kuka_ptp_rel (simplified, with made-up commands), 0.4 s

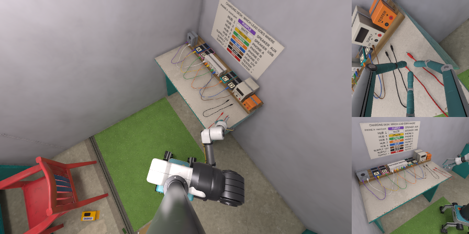R joints -10 10 -20 127 -26 -83 -137, 483 -274 90, 63 -29 -72, -65 31 -69, 21, tips 0 -17 200, 14 8 200, -15 9 199. Torso joints 488. Base. Camera 26 -1 1142, 35 10 -93, 24 -97 -1

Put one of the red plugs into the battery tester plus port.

PTP_REL {A1 2.23, A2 0.39, A3 1.27, A4 -11.58, A5 -3.84, A6 10.89, A7 6.38}
GRIP(21.0)
